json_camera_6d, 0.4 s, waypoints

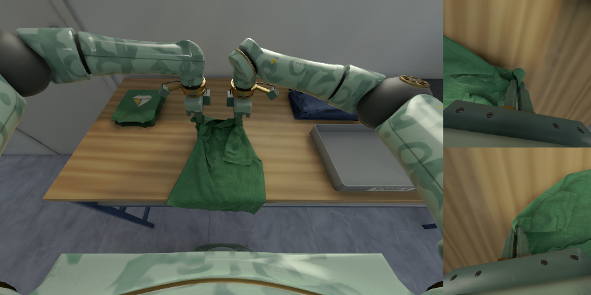R 59 -100 536, -1 50 87, 0 87 -50, 4. L -78 -106 541, 1 50 87, 3 -87 50, 5. Base. Head 0 55. Camera 472, 0 -57 -82
{"right": {"position": [0.059, -0.100, 0.536], "rotation": [1.000, 0.002, 0.012, 0.004, 0.868, -0.497], "gripper": 0.004}, "left": {"position": [-0.078, -0.106, 0.541], "rotation": [-1.000, -0.020, 0.021, 0.028, -0.867, 0.497], "gripper": 0.005}, "base": [0.000, 0.000, 0.000], "head": [-0.001, 0.961]}

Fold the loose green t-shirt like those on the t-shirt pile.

{"right": {"position": [0.059, -0.100, 0.535], "rotation": [1.000, 0.001, 0.012, 0.005, 0.869, -0.495], "gripper": 0.000}, "left": {"position": [-0.078, -0.106, 0.540], "rotation": [-1.000, -0.020, 0.021, 0.028, -0.867, 0.498], "gripper": 0.000}, "base": [0.024, 0.000, 0.001], "head": [0.000, 0.960]}
